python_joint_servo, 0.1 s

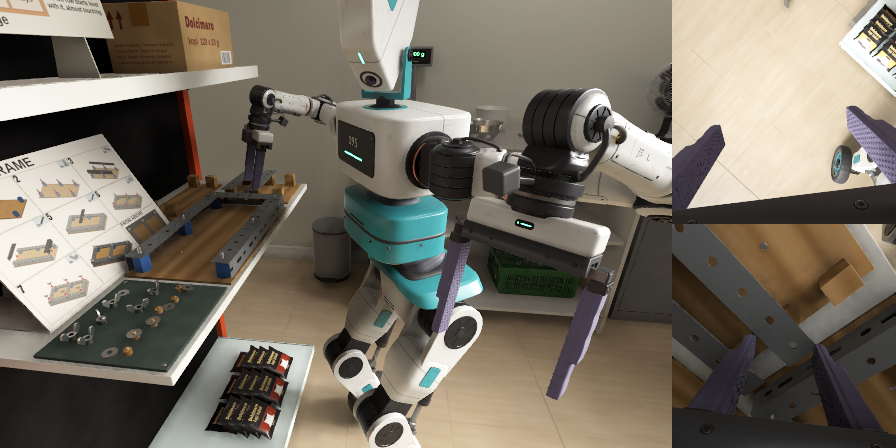R joints 83 98 -64 133 -85 94 25, 325 -401 67, 21 -4 -98, -17 98 -8, 59. L joints 88 129 -61 124 102 -97 18, 208 544 120, 25 9 -96, 36 -93 0, 128. Torso joints 318. Base. Camera 500 806 435, -33 -86 -40, -93 36 -1
right.servo_j([1.444, 1.712, -1.117, 2.326, -1.489, 1.645, 0.438])
right.gripper.move(0.059)
left.servo_j([1.532, 2.251, -1.060, 2.158, 1.786, -1.698, 0.321])
left.gripper.move(0.128)
torso.move(0.318)
base.move(0.000, 0.000, 0.000)

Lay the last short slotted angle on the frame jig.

right.servo_j([1.435, 1.731, -1.111, 2.288, -1.464, 1.678, 0.223])
